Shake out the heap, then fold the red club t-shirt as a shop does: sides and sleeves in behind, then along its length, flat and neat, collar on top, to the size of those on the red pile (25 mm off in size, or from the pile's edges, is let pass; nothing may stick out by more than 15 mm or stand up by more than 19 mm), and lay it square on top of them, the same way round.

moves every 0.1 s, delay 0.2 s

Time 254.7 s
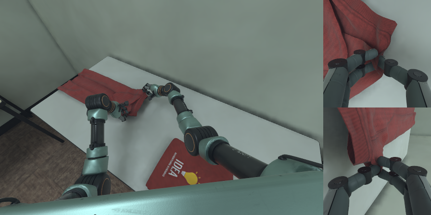C553 R477655399433555550453416529000t500496641i512508645m488507644e537608294 L449655354522591534532527409000t500507642i512493644m488492645e444626258 E494554

R506480494497499501500 L500480494502496496500
R506480494497499501500 L501481495502496496500
R507480494497499501500 L501481495502496496500
R506480493498498501500 L501480495502496495500
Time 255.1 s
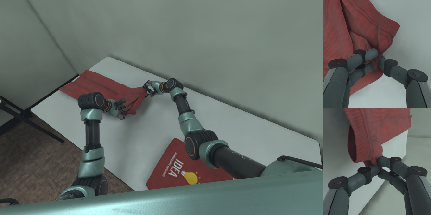C553 R479647397432556547454417531000t500496641i512508645m488507644e537610291 L449647352526589538539527412000t500507642i512493644m488492645e441626257 E494554

R506479493498498501500 L500480494502496496500
R507479492497499501500 L501480494502496497500
R507479492496499500500 L502480495503497499500
R508480492496499500500 L503480495504497500500
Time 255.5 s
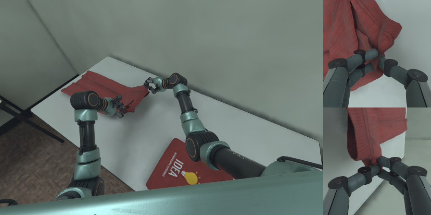C553 R482639394430557543454418533000t500496641i512508645m488507644e538611291 L449639350529586542545526415000t500507642i512493644m488492645e439626256 E494554

R508479492496498500500 L504480495504497500500
R508479491495498501500 L504480495504497500500
R508479492496499501500 L503480495504497500500
R508480492496499501500 L502480494504497500500
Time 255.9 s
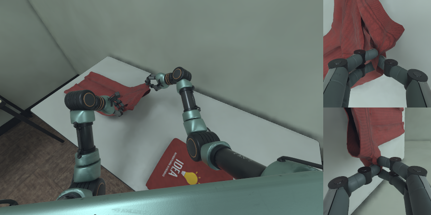C553 R485631391429559539453420537000t500496641i512508645m488507644e539611291 L450632349527584547550530418000t500506642i512493644m488493645e440627255 E494554

R507480491496498500500 L502480494504497500500
R507479491496498500500 L503481494504497500500
R507481492496499501500 L503482495504497500500
R505488495 L502488497503498500500
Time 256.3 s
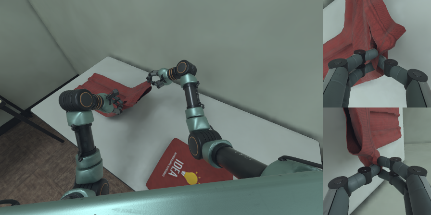C553 R487623388428561534453422541000t500496641i512508645m488507644e541611292 L451623347525581553553535423000t500506642i512493644m488493645e443627255 E494554

R502495497499499500500 L501495498
hold
R500499499
hold
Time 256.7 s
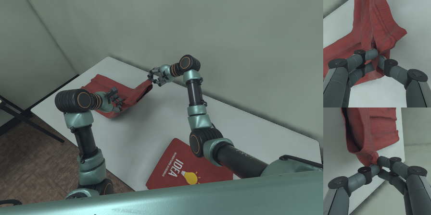C553 R489618386427562531453423544000t500496641i512508645m488507644e542610294 L451619346524578557555538426000t500506642i512493644m488493645e446626255 E494554

hold
R501499499
R502499499
hold
hold
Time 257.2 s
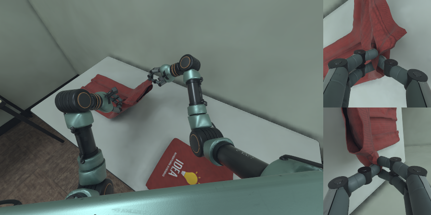C553 R489618386427562530453423544000t500496641i512508645m488507644e542610294 L451619346524578557555538426000t500506642i512493644m488493645e447626254 E494554

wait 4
B495500499
B484501498
B470503497
B458504495
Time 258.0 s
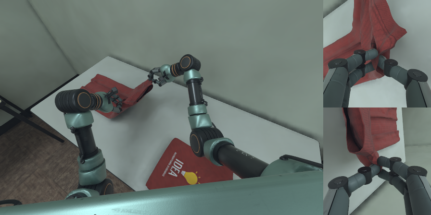C553 R490618386427562530453423544000t500496641i512508645m488507644e542610293 L451619346524578557555538426000t500506642i512493644m488493645e447626254 E494554

B448505494
B440506493
R500498499500501500500 B436507493
B434507492
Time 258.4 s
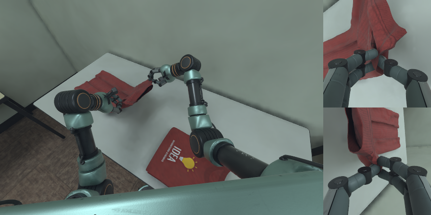C553 R490618385427562530453423544000t500496641i512508645m488507644e542610296 L451619345524578557555538426000t500506642i512493644m488493645e447627257 E494554

R500500501 B435506492
B441505493
Lt500478486 B448505494
B457504495
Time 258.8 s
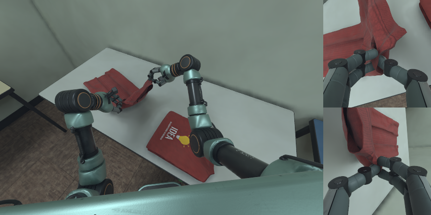C553 R490618386428562531453423544000t500496641i512508645m488507644e542610298 L451618346524578558555538426000t500506642i512493644m488493645e447627258 E494554

B470503496
B483502498
hold
hold
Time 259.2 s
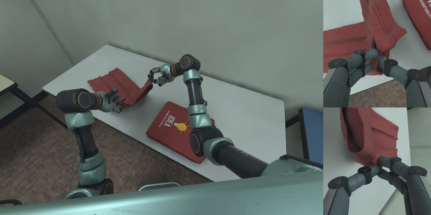C553 R490618387428562531453423544000t500496641i512508645m488507644e542610297 L451618347524578558555538426000t500506642i512493644m488493645e446627257 E494554

hold
hold
hold
hold
